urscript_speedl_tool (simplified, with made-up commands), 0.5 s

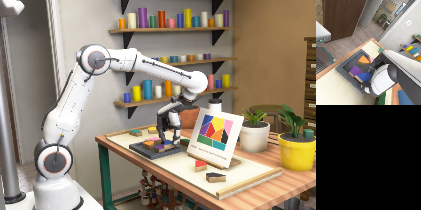R 29 420 1325, -2 100 -1, -69 -1 72, 25, tips 21 35 176, 22 97 178, 9 64 89, -14 61 80, -31 59 73. Base. Camera 483, -1 20 98, 100 4 0

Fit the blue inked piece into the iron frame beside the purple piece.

speedl(in_tool([-0.004, -0.005, 0.021, 0.00, 0.00, 0.00]), a=5)
rq_move(237)
set_thumb([0.000, 0.000, 0.000])
set_index([0.000, 0.000, 0.000])
set_middle([0.000, 0.000, 0.000])
set_ring([0.000, 0.000, 0.000])
set_little([0.000, 0.000, 0.000])
set_base([0.000, 0.000, 0.000])
